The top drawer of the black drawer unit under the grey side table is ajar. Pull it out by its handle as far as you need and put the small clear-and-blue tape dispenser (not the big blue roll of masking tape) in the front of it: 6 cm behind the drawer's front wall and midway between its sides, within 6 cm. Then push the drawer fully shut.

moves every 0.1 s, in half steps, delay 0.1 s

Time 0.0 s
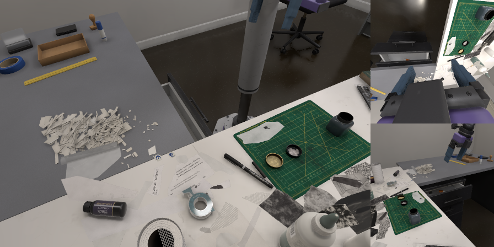C549 R553570397478592468564489424094e551463452

hold
R496504499500504500500
R490512501501508498500
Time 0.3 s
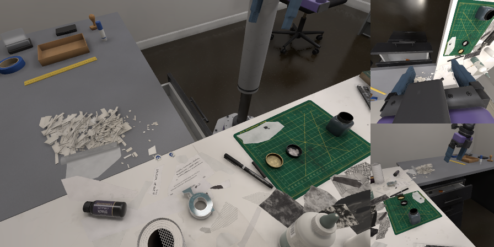C549 R553570397478592468564489424094e551463452

R480522501501516496500
R470530502501524496500
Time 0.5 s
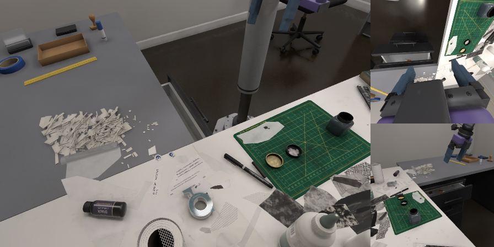C549 R552572397477593470561489421094e551463451

R464536500502528494500
R460542499502532494500
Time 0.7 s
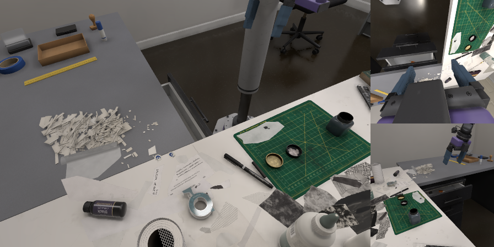C549 R548576397476593472552488415094e551465448

R458544501501534496500
R458542501501534496500
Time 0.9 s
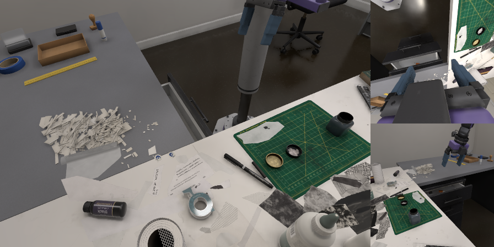C549 R542582397475594477537488408094e550469442

R458542501501534496500
R460544502499534497500
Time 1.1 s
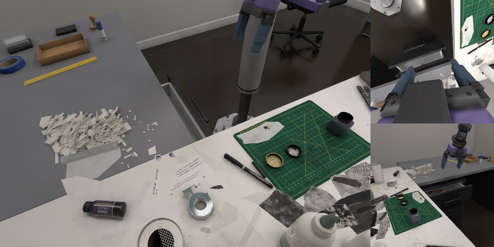C549 R538585397474594480528487405094e549471440

R462546503498534499500
R464546503498534499500
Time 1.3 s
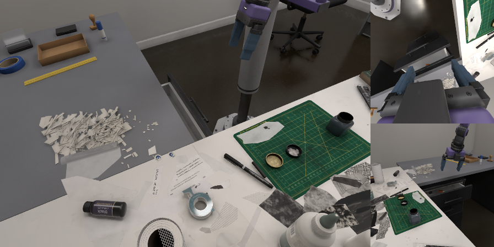C549 R533592398472595484511487402094e546476435

R465548506500534500500
R467550507498534499460
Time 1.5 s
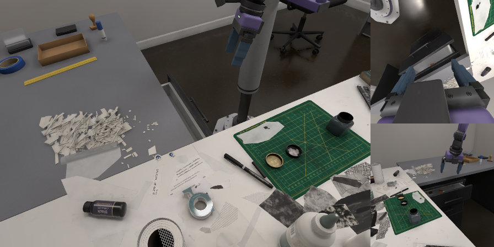C549 R530596398471595487501487401094e545479433

R468550508498534499460
R471550507497534501460
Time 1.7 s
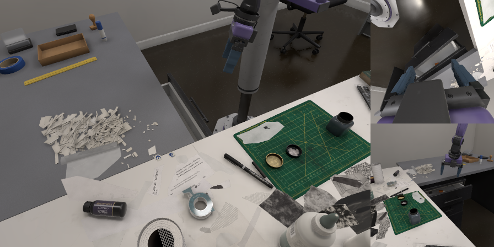C549 R526602399469595490488486402094e543484430

R470552509496534502500
R472552510496534502460
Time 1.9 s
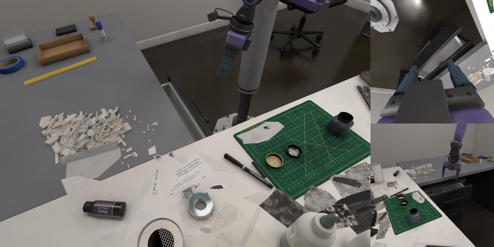C549 R523607400468595494475485404062e541489427

R476554511496534502478
R478554512494534501500
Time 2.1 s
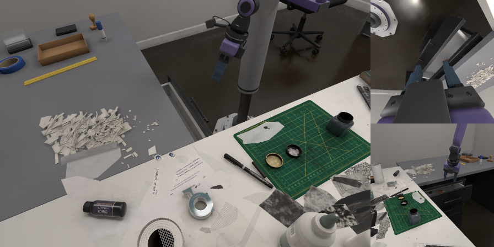C549 R520614401466594497462483409054e540495425

R478556512493534503500
R478558514495534504500
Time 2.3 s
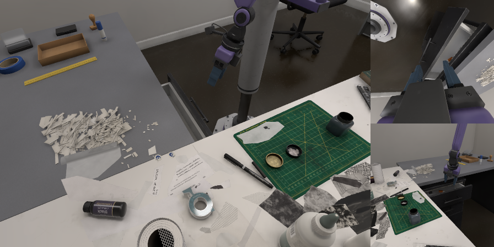C549 R517620402466594499451481415043e538501424

R482558517495532504500
R483558515492532504500
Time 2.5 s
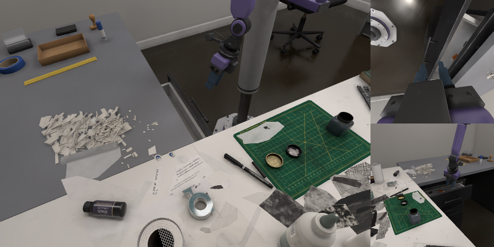C549 R514628404464593503438478425032e536510422

R483560515491534506500
R484562516491534506500
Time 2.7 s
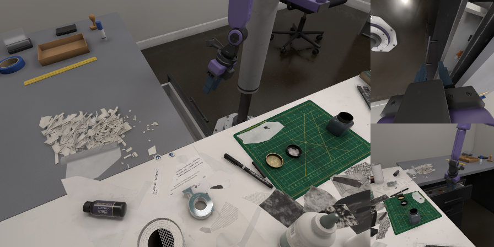C549 R513633406463593504431475432032e536514422

R486560517492532504500
R486558517492532504500
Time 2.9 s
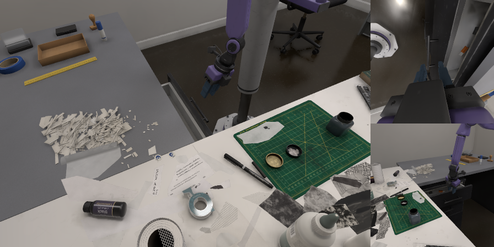C549 R511640408461592506424472442032e535521422

R488550514494528506500
R489540512495522504500
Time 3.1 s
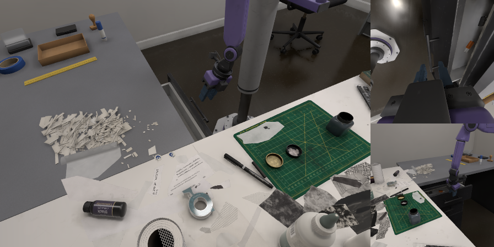C549 R510647409460591508418469453032e534528423

R493526507496514502500
R495514504496508502500
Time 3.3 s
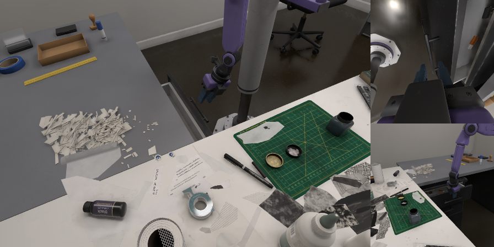C549 R509651411460591510415467460032e534533423

hold
R500502500
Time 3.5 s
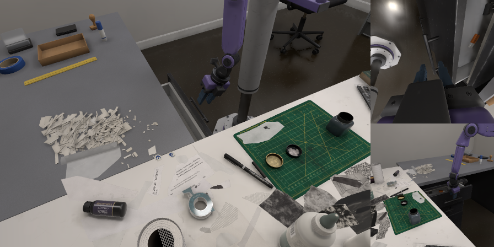C549 R508652411459591510414465462032e534535423

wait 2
R500502500
R498512503
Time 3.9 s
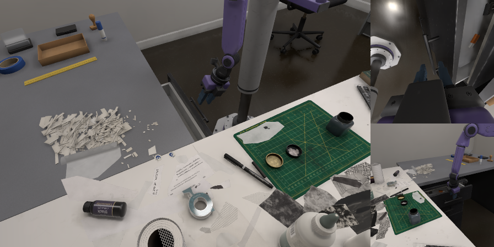C549 R508652411459591510414465462032e534535423

R491522506
R486536510
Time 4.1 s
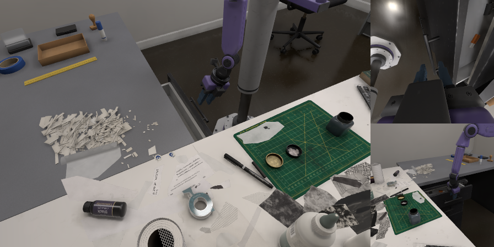C549 R508654411459591509414466462032e533538424

R482546512
R482546509500498500500
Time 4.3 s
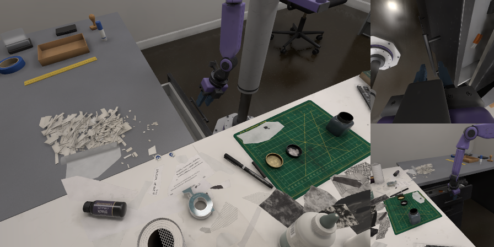C549 R507657412459591510414466462032e532540424

R484542506
R485536504
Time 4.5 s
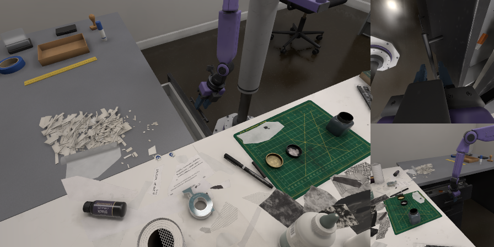C549 R504662413459591509414466462032e530545425

R486528503
hold
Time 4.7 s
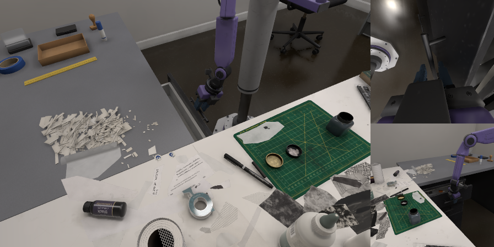C549 R502667414459591509415466461032e528551426

hold
R500500500
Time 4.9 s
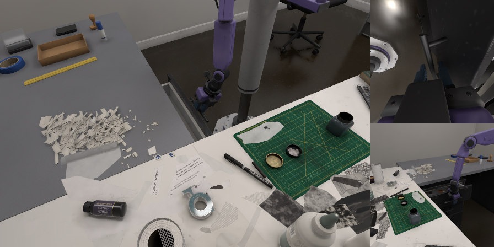C549 R502668414459591509415466461032e528551426

R500502500500500500468
R500500500
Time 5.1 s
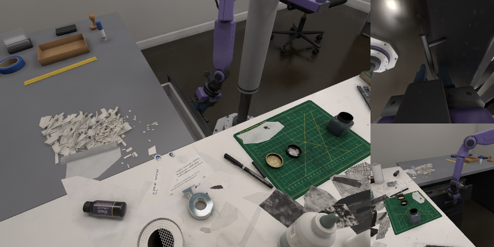C549 R502668414459591509415466461032e528551426

hold
hold
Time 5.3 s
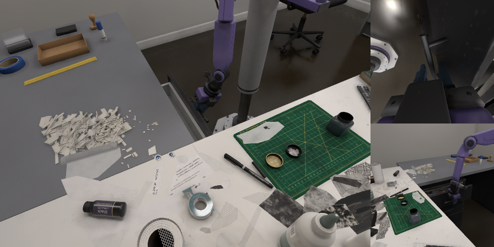C549 R502668414459591509415466461024e528552426

hold
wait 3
R513500506
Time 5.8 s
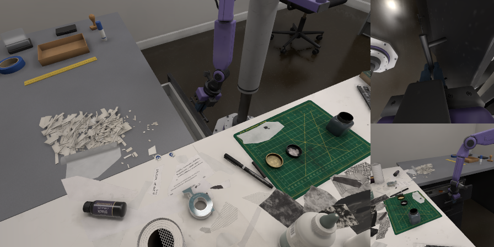C549 R502668414459591509415466461012e528551426

R528500512
R544500520
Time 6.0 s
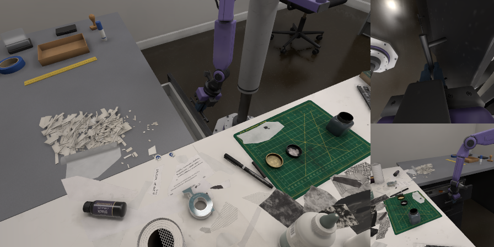C549 R502668414459591509415465461012e529551426

R555500525
R562500527
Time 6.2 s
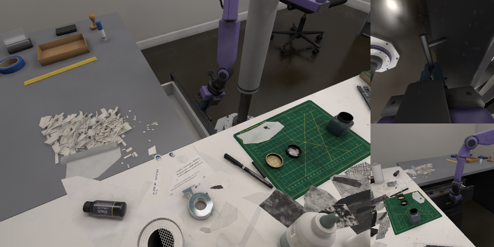C549 R508668417459591509415465461012e535551427

R562500527e549496509
R559500527
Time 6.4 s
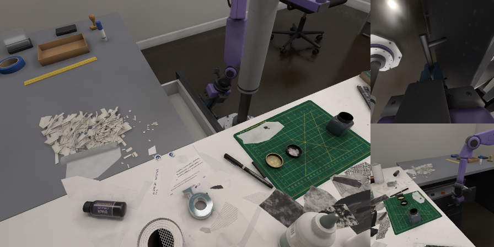C549 R513668419459591509415465461012e538550427

R557500526
R546500521e539496488
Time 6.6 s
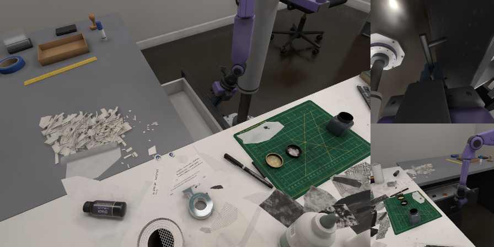C549 R520668422459591509415465461012e543550429

R532500514503500499520e527496482
R516500508e512498489
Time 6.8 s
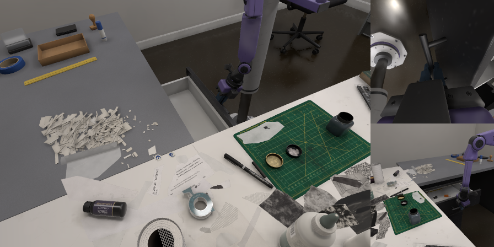C549 R526668425459591509415465461012e549549427

Re504500493
hold
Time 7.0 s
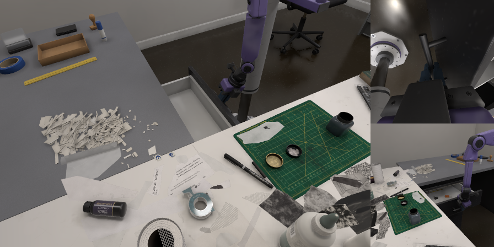C549 R527668425459591509415465461023e550549427

hold
hold
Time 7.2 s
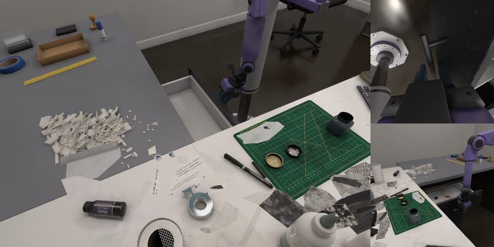C549 R528668425459591509415466461032e550549427

hold
hold
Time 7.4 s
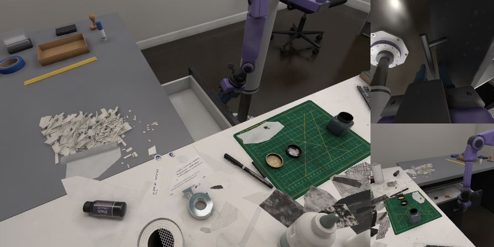C549 R527668425459591510415466461032e550549426

R506484499
R509466497e509464487
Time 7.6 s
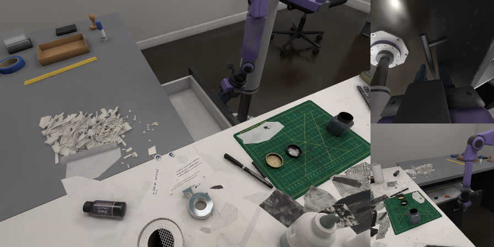C549 R528667425459591510415466461032e550548426

R513446492498502499500e511444483
R514432483496502499500e510430485
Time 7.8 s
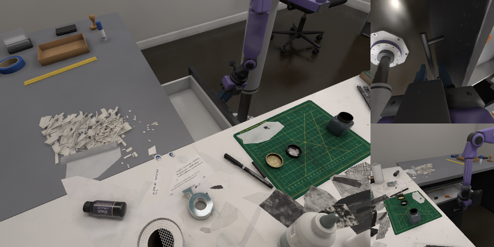C549 R529663425459591510414466461032e551546425

R507428461488504497500e497424491
R495430439481508492500
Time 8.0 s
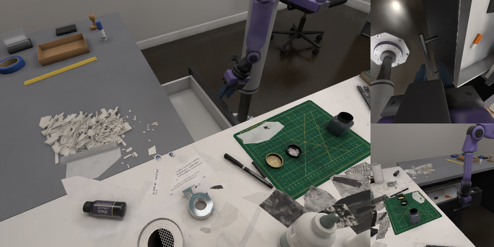C549 R530655422460591507414465463032e552538424

R487432426477510492500
R482434418473510489500
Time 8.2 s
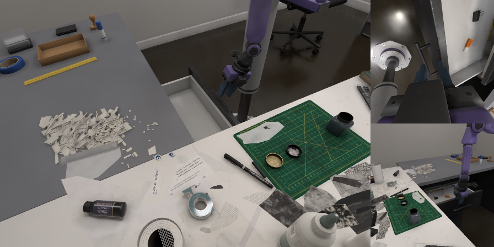C549 R529647415463593501411465469032e550529424

R480436415472510488500
R480438412472512488500
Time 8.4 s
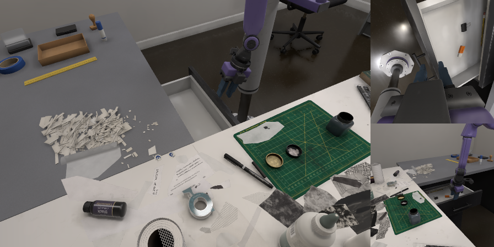C549 R527640405467594492409466476032e546522426

R480438412473512489500
R481440410474510488500
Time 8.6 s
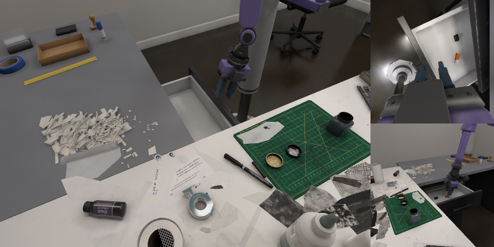C549 R525633395471594484406469484032e543516427

R480444407474510488500
R477448405473512489500
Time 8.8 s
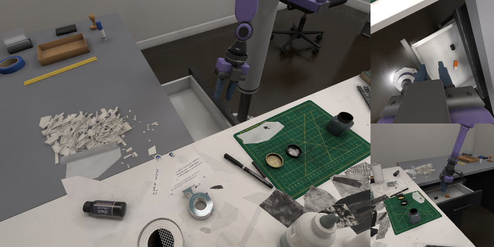C549 R523626385475594476404472491032e540512428

R477452405473512489500
R476456402473510489540
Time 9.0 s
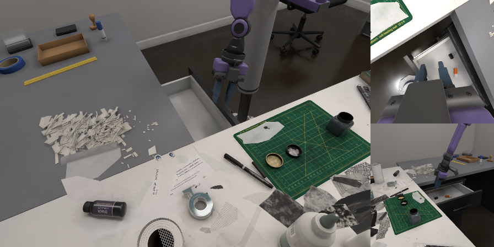C549 R520619372478591466403476500032e536509426

R476462400472510491540
R474466398474512492540
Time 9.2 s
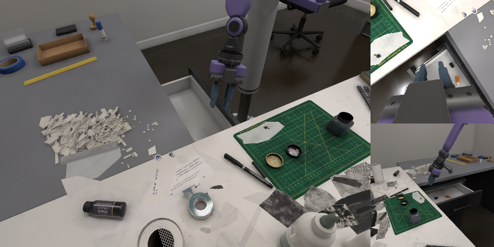C549 R518616364480589459402480504032e534509426

R474472398477510492540
R473476396476510493540
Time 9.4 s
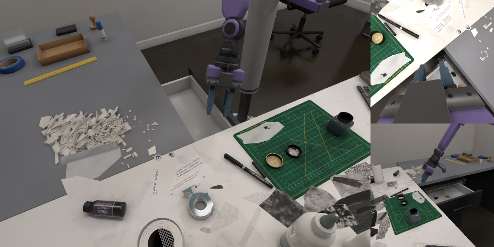C549 R515612352480585452402483511052e532511423

R472482395476510493527
R472486395476510493500
